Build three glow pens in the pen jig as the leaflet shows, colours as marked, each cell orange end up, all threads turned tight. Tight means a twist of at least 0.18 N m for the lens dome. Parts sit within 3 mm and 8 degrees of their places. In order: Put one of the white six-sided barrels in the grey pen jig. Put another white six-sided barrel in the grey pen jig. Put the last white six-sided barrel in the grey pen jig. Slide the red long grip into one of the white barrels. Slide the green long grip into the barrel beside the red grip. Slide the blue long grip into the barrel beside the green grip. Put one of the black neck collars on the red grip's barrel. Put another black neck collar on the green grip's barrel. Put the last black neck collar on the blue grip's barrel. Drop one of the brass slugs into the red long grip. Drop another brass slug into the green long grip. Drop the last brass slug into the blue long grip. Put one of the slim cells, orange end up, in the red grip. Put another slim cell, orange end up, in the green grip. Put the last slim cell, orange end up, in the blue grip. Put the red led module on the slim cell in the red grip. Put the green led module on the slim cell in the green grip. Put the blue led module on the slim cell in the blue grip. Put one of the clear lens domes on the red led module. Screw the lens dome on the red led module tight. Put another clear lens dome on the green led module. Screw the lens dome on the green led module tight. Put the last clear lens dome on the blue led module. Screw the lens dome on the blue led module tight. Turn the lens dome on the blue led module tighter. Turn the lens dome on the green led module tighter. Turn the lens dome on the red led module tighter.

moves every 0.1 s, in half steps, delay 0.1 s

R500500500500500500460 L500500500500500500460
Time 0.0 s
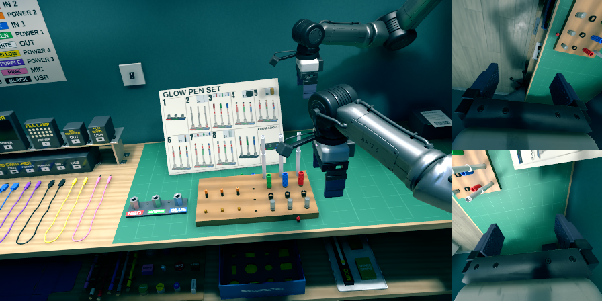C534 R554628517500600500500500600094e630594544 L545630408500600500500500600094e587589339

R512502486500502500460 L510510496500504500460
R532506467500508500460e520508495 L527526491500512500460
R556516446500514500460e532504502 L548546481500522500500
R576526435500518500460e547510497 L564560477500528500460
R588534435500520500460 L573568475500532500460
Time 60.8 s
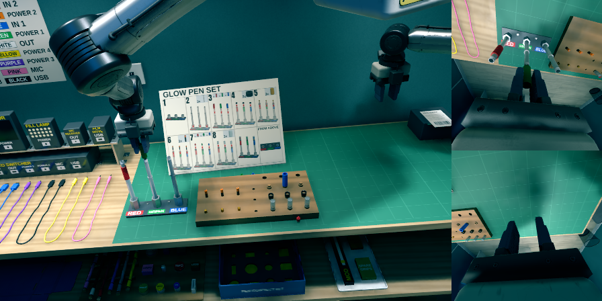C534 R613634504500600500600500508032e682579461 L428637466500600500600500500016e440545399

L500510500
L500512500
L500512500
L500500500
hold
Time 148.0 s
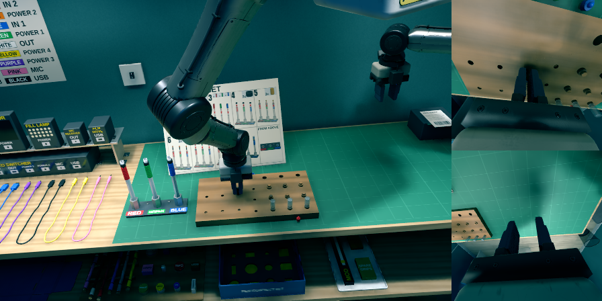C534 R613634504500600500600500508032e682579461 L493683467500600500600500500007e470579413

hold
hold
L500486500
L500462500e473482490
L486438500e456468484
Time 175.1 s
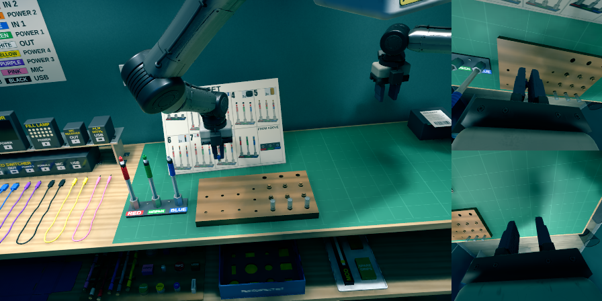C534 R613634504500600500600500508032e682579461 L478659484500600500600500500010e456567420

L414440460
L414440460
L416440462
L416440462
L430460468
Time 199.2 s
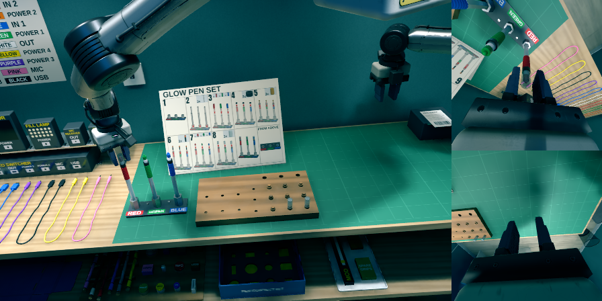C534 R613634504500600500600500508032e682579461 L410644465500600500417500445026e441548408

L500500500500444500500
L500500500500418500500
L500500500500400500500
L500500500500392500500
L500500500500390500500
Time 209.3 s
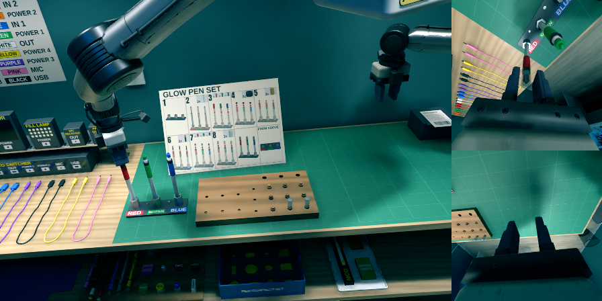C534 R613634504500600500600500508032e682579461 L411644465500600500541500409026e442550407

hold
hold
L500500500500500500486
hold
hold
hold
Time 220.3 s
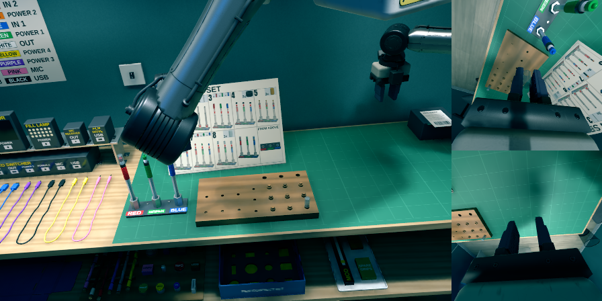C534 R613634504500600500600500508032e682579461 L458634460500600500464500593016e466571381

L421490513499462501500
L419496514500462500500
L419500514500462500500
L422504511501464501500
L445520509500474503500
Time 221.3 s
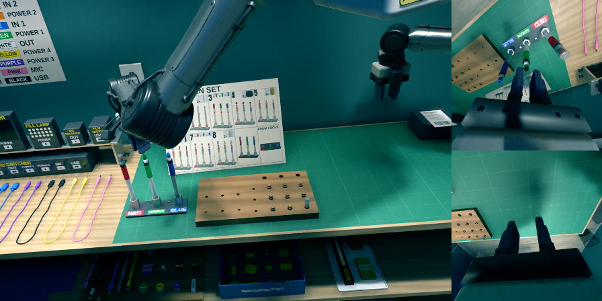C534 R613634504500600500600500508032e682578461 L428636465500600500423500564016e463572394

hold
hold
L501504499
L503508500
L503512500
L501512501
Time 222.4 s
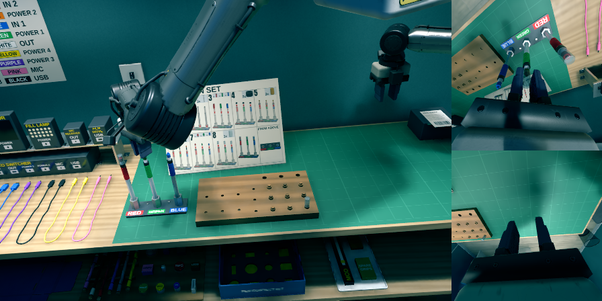C534 R613634504500600500600500508032e682578461 L428640465500600500423500564016e464574395

L500512500
L500512500
L501512501
L500508500
hold
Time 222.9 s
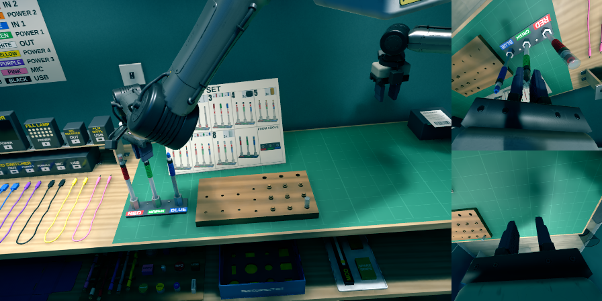C534 R613634504500600500600500508032e682579461 L428643466499600500423499564016e465575396

L500502500
L500502500
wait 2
L500502500500528500500
L500502500500560500500
L500502500500586500500
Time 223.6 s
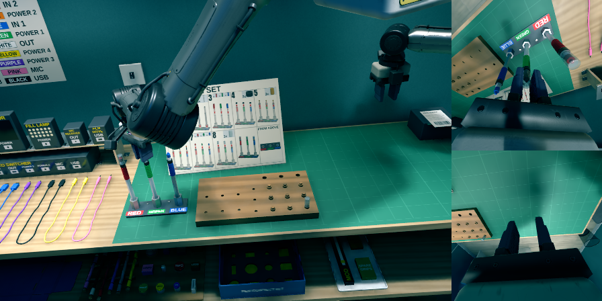C534 R613634504500600500600500508032e682578461 L428644466500600500424500565016e465574396

L501502499500602500500e466470494
L500502500500610500500
L500502500499612499500
L500502500499610499500
L501502499500610500500
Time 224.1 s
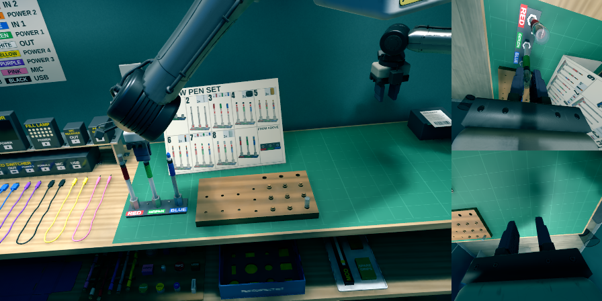C534 R613634504500600500600500508032e682579461 L428644466499600500497500600016e457567395

L501502499500612500500
L501502499500612500500
L500502500500612500500
L500502500500610500500
L500502500499610501500
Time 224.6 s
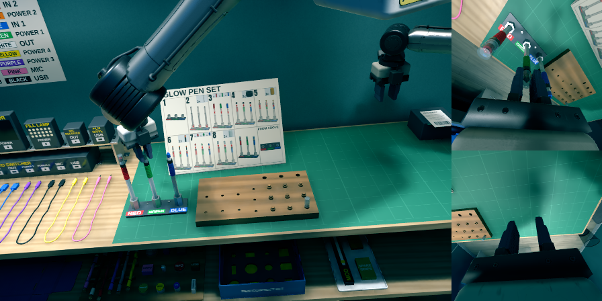C534 R613634504500600500600500508032e682579461 L428644466500600500587500549016e452562396

L500502500499612501500
L500502500500612500500
L500502500500610500500
L500502500500610500500
L500502500500610500500
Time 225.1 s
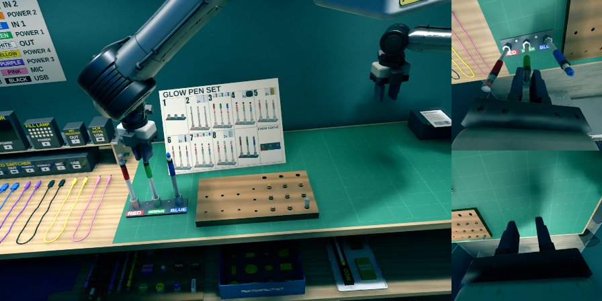C534 R613634504500600500600500508032e682579461 L428644466500600500589500455016e448557397

L500502500500612500500
L501502499501612501500
L500502500501612501500
L500502500499610501500
L500502500499610501500
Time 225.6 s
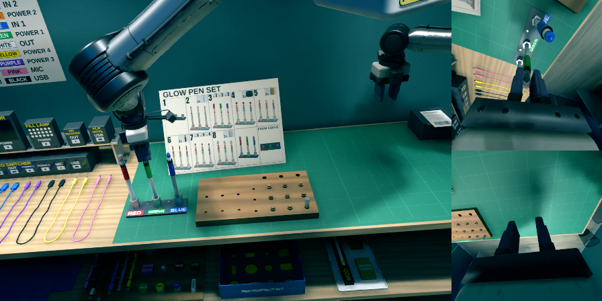C534 R613634504500600500600500508032e682579461 L428644465500600500511500401016e445553399

L500502500500612500500
L500502500500612500500
L500502500500608500500
L501502501500596500500
L500502500500576500500
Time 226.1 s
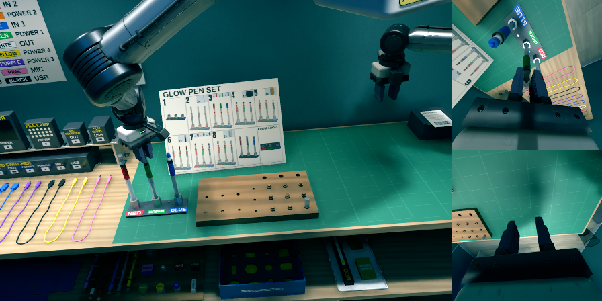C534 R613634504500600500600500508032e682579461 L428644465500600500424500435016e443550400

L500502500500544500500
L500502500500518500500
hold
hold
L501502501500498500511
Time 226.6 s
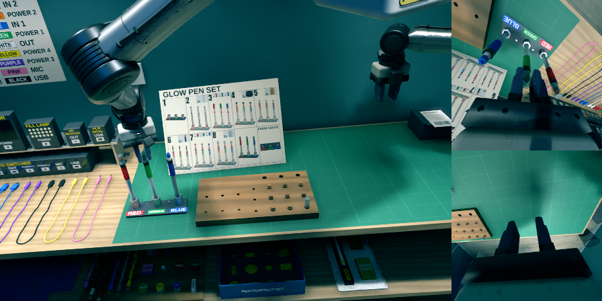C534 R613634504500600500600500508032e682579461 L428644465500600500406500467016e442549401

hold
hold
hold
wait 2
L500500500501496501500
L500500500501472501500
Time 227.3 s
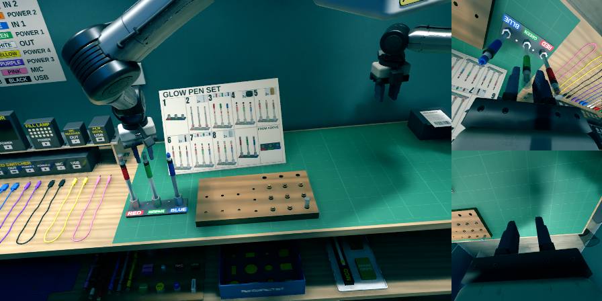C534 R613634504500600500600500508032e682579461 L428644466500600500406500467027e442550401

L500500500500444500500
L501500501500416500500
L500500500500400500500e503504497
L500500500500392500500
L497498500500390500500
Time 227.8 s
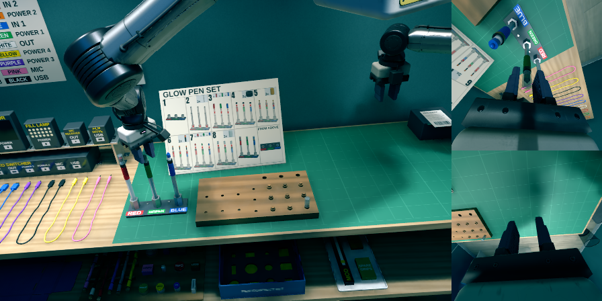C534 R613634504500600500600500508032e682579461 L428644465500600500436500423027e443551400

L500500500500390500500
L501500499500390500500
L500500500500390500500
L500500500500390500500
L500500500500392500500
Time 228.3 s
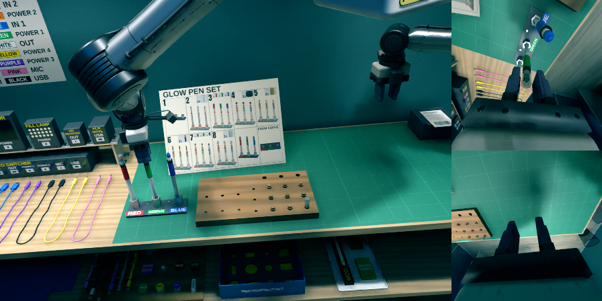C534 R613634504500600500600500508032e682579461 L428644465500600500528500404027e445554399

L500500500500392500500
L500500500501390501500
L500502500500390500500
L501500501500390500500
L500500500500392500500
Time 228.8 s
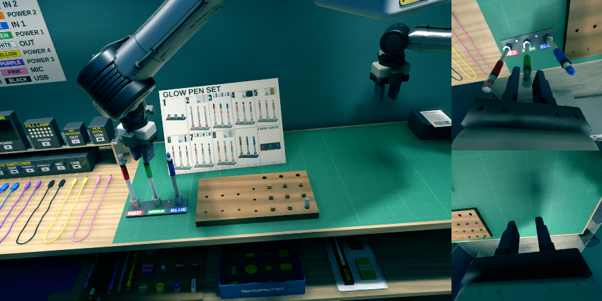C534 R613634504500600500600500508032e682579461 L428644465500600500595500470027e448558397

L500500500500390500500
L500502500500390500500
L501500501500390500500
L500500500500392500500
L500500500500392500500e517518498
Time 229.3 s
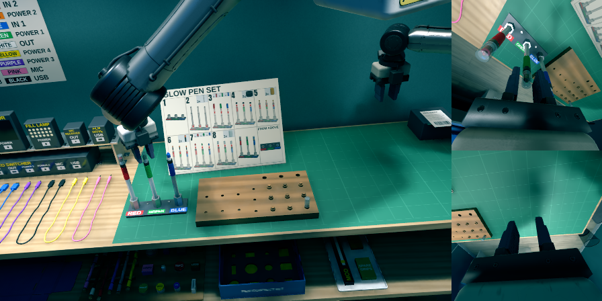C534 R613634504500600500600500508032e682579461 L428644466500600500579500562027e453563396

L500500500500390500500
L500500500500390500500
L501502499500390500500
L500500500500392500500
L500500500500390500500
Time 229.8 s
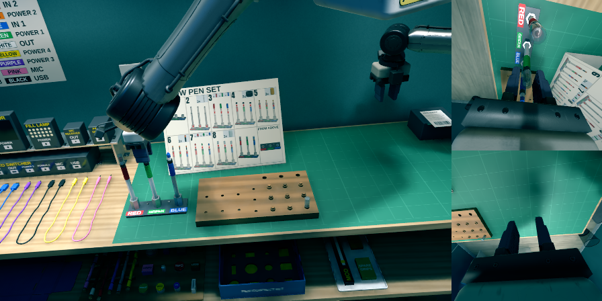C534 R613634504500600500600500508032e682579461 L428644466500600500493500600027e458569395

L499500501500390503500
L501502501499392501500e528526506
L501500501500392500500
L500498500500390500500
L501500499500390500500
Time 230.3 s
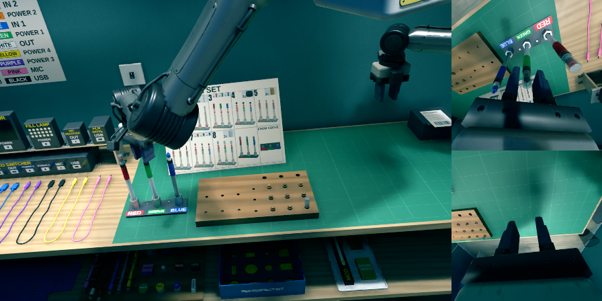C534 R613634504500600500600500508032e682579461 L428644466500600500414500551027e466576397

L500502500500394500500
L499500501501406501500
L500500500500424500500e552532531
L500500500499456501500
hold
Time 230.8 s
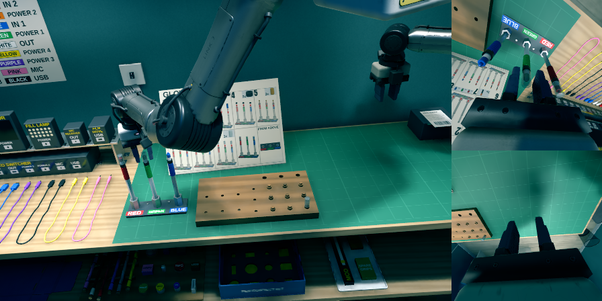C534 R613634504500600500600500508032e682579461 L428644465500600501405500467027e477583401

hold
L499500499500500500500
L501500501500500500486
hold
hold
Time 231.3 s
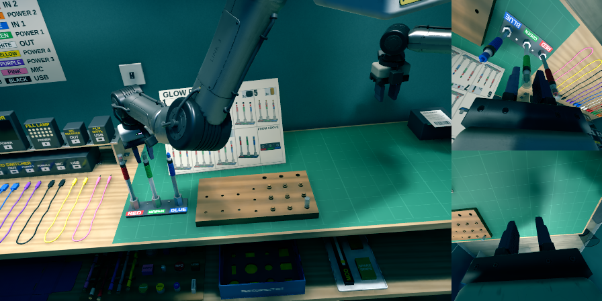C534 R613634504500600500600500508032e682579461 L428644466500600500408500460027e479585403

hold
hold
hold
L500500500500504500500e504504501
L500500500500528500496e508506506
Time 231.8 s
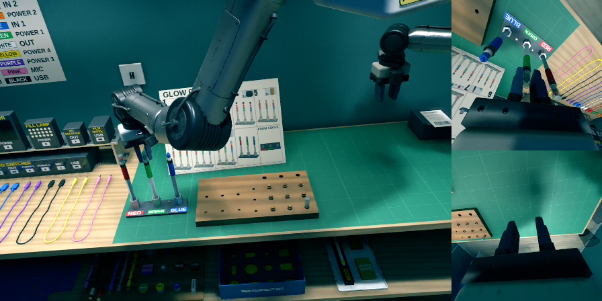C534 R613634504500600500600500508032e682578461 L428644466500600500408500460016e479585403

L500500500500558500500
L500500500500584500500
L499500499500600500500
L500500500500606500500
L500500500500608500500
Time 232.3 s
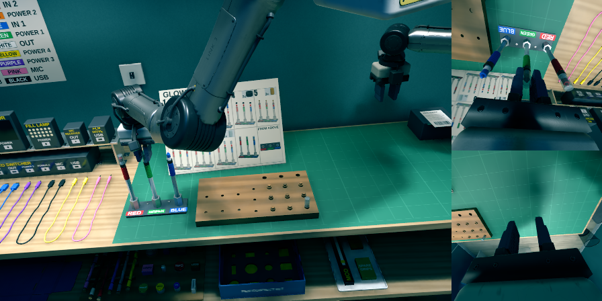C534 R613634504500600500600500508032e682579461 L428644466500600500400500504015e476583401

L500500500500610500500
L500500500500610500500
L500500500500610500500
L500500500500610500500
L499500499500608500500
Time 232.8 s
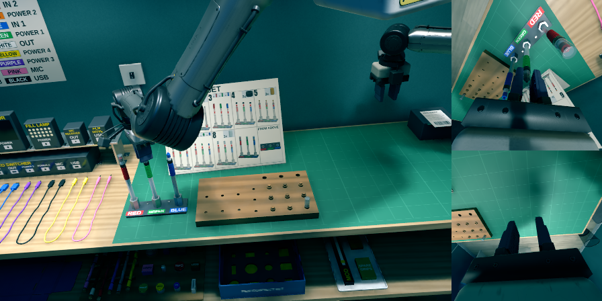C534 R613634504500600500600500508032e682579461 L428644466500600500456500590015e466576397

L500500500500610500500
L500500500500610500500
L500500500500610500500
L500500500500608500500
L500500500500608500500
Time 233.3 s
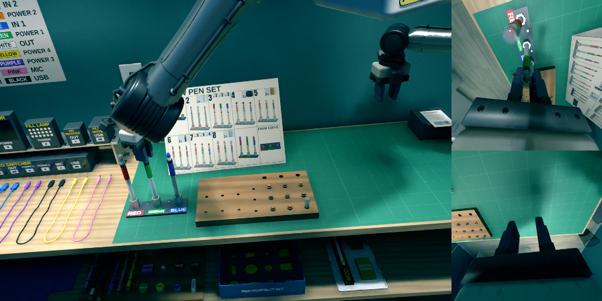C534 R613634504500600500600500508032e682579461 L428644466500600500549500587015e458569395

L500500500500610500500
L500500500500610500500
L500500500500610500500
L500500500500608500500
L500500500500608500500
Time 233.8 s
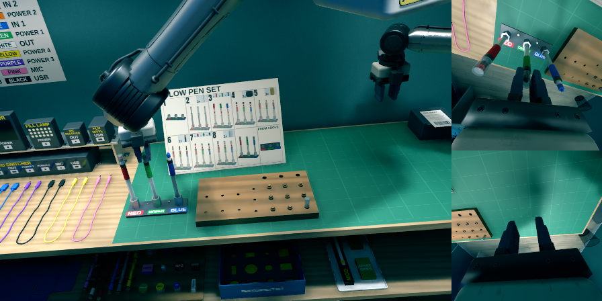C534 R613634504500600500600500508032e682579461 L428644466500600500598500518015e453563396

L500500500500610500500
L500500500500610500500
L500500500500610500500
L500500500500610500500
L500500500500610500500
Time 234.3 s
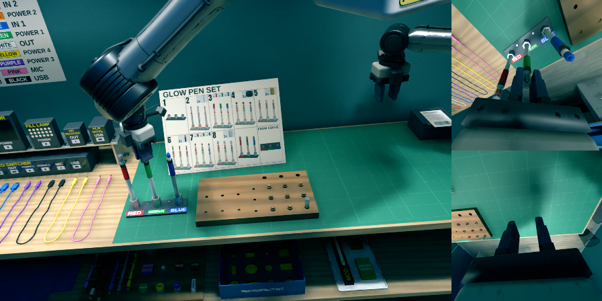C534 R613634504500600500600500508032e682579461 L428644466500600500570500429015e449558397

L500500500500608500500
L500500500500610500500
L500500500500610500500
L500500500500610500500
L500500500500610500500e484478510
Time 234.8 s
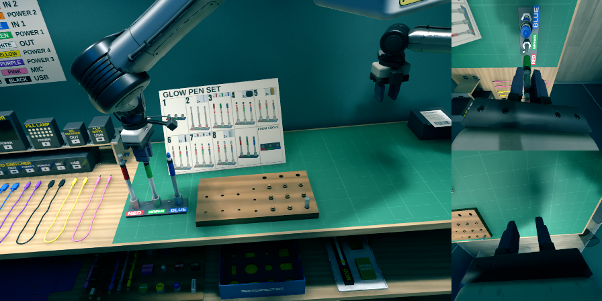C534 R613634504500600500600500508032e682579461 L428644466500600500471500404015e446554399

L500500500500606500500
L500500500500594500500
L500500500500576500500
L500500500500544500500
L500500500500518500500
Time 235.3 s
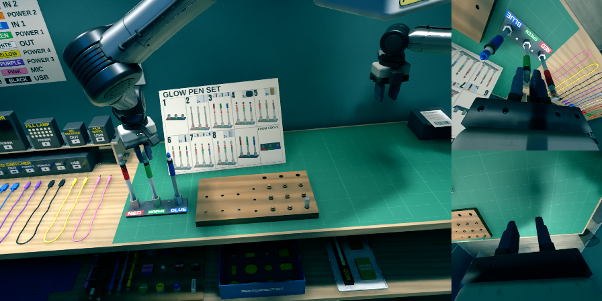C534 R613634504500600500600500508032e682579461 L428644466500600500408500460015e443550401

hold
hold
L500500500500498500511
hold
L500500500500500500500
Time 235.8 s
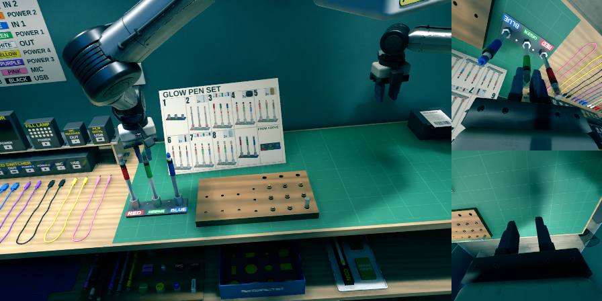C534 R613634504500600500600500508032e682579461 L428644466500600500406500467015e443550401

hold
L500500500500496500500
L500500500500472500500
L500500500500444500500
L500500500500416500500
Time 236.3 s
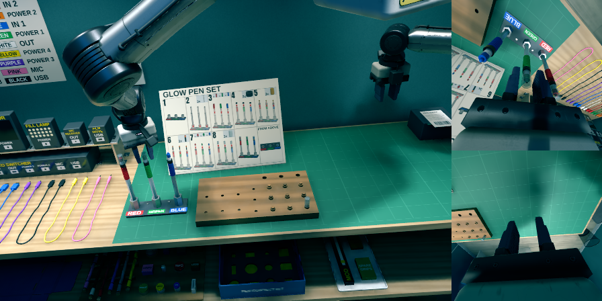C534 R613634504500600500600500508032e682579461 L428644466500600500411500455026e443550401

L501500499500400500500
L500500500500392500500
L500500500500390500500
L500500500500390500500
L500500500500390500500
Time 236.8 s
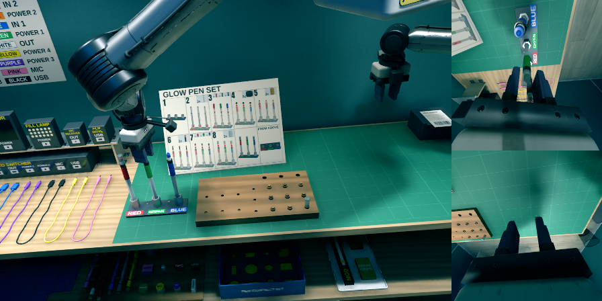C534 R613634504500600500600500508032e682579461 L428644466500600500471500404026e445553399

L501500501500390500500
L500502500500392500500
L500500500500392500500e507510496
L500500500500390500500
L500500500500390500500
